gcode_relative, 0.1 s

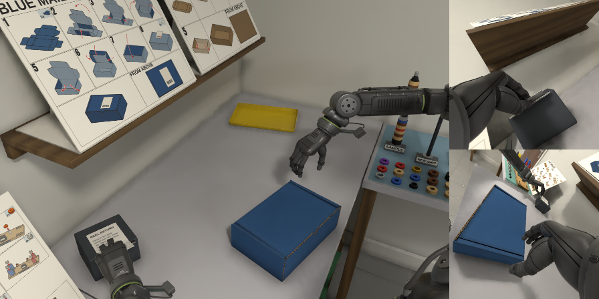R 506 -185 902, 0 0 -100, 37 93 0, 55, tips 13 6 105, 17 73 105, 3 73 105, -10 74 102, -22 74 92. L 699 319 844, 76 -31 -57, -57 11 -82, 0, tips 13 -36 103, 18 -43 105, 5 -45 105, -11 -44 103, -23 -41 92. Base. Camera 116 594 1507, 57 -62 -54, -74 -67 0

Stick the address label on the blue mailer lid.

T1 G91 G1 X0.0 Y0.0 Z0.0 A0.0 B0.0 C0.0 S54.9
T2 G91 G1 X-0.2 Y1.2 Z2.4
